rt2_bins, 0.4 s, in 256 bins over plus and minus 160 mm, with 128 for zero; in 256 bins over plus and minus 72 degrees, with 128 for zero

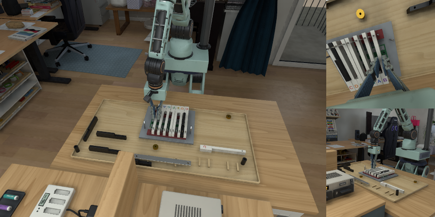R 434 -79 65, 0 0 -100, -1 -100 0, 11. Base. Camera 1150 57 779, -73 -10 -68, -14 99 0

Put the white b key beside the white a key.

0 128 128 128 129 128 128 207 128 128 128
